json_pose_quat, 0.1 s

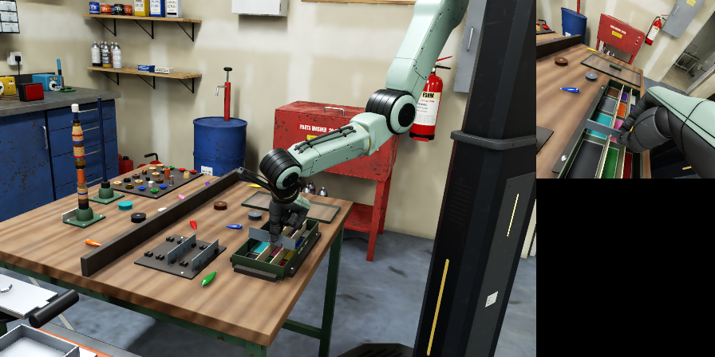R 191 407 72, 19 8 -98, 40 -92 0, 0, tips 20 45 149, 23 61 150, 8 54 76, -13 52 67. Base. Camera -627 1018 562, 78 -54 -32, -56 -83 5
{"arm": {"position": [0.191, 0.407, 0.072], "rotation": [0.020, -0.974, -0.202, -0.102], "gripper": 0.000, "thumb": [0.020, 0.045, 0.149], "index": [0.023, 0.061, 0.150], "middle": [0.008, 0.054, 0.076], "ring": [-0.013, 0.052, 0.067]}, "base": [0.000, 0.000, 0.000]}

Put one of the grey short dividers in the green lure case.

{"arm": {"position": [0.189, 0.408, 0.068], "rotation": [0.020, -0.974, -0.202, -0.103], "thumb": [0.022, 0.059, 0.145], "index": [0.024, 0.056, 0.148]}}
